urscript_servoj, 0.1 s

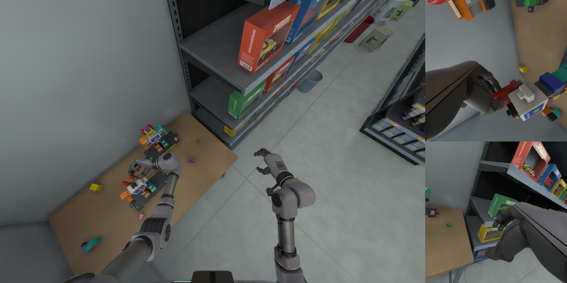R joints -21 4 136 20 -58 0, 404 -214 331, 31 29 -90, 94 7 34, 50, tips 15 15 124, 23 79 125, 5 79 125, -11 40 66, -27 37 60. L joints 9 -3 57 -77 -95 29, 356 417 222, -72 66 -20, -69 -72 8, 17, tips 15 -30 124, 22 -63 125, 5 -61 125, -12 -43 56, -28 -39 51. Torso joints 670. Base. Head 0 66. Camera 219 0 980, 41 0 -91, 0 -100 0
servoj([-0.3676, 0.0748, 2.3730, 0.3521, -1.0083, 0.0063]) # right
rq_move(123) # right
set_thumb([0.015, 0.015, 0.124]) # right
set_index([0.023, 0.079, 0.125]) # right
set_middle([0.005, 0.079, 0.125]) # right
set_ring([-0.011, 0.040, 0.066]) # right
set_little([-0.027, 0.037, 0.060]) # right
servoj([0.1643, -0.0448, 1.0034, -1.3499, -1.6593, 0.4978]) # left
rq_move(210) # left
set_thumb([0.015, -0.030, 0.124]) # left
set_index([0.022, -0.063, 0.125]) # left
set_middle([0.005, -0.061, 0.125]) # left
set_ring([-0.012, -0.043, 0.056]) # left
set_little([-0.028, -0.039, 0.051]) # left
set_torso([0.670])
set_base([0.000, 0.000, 0.0000])
set_head([0.0012, 1.1525])

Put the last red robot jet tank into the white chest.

set_thumb([0.015, 0.014, 0.124]) # right
servoj([0.1682, -0.0443, 0.9845, -1.3483, -1.6556, 0.5130]) # left
rq_move(249) # left
set_thumb([0.016, -0.043, 0.120]) # left
set_index([0.021, -0.056, 0.123]) # left
set_middle([0.005, -0.054, 0.122]) # left
set_ring([-0.012, -0.042, 0.056]) # left
set_little([-0.027, -0.039, 0.051]) # left
